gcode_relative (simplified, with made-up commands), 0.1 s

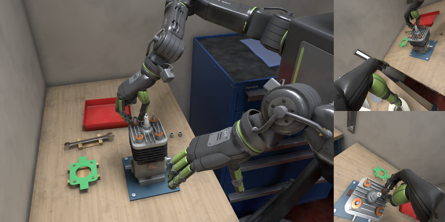R 493 -232 204, -2 1 -100, 97 -24 -3, 16, tips 15 31 124, 24 63 126, 6 62 125, -10 41 63, -22 39 59. L 453 111 277, 0 0 -100, -78 62 0, 96, tips 15 12 123, 21 -106 124, 4 -106 125, -13 -107 122, -28 -104 102. Base. Camera 667 438 706, -31 -76 -57, -93 38 0

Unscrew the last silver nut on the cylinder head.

T1 G91 G1 X0.0 Y0.0 Z0.0 A0.1 B0.3 C-11.9 S16.0
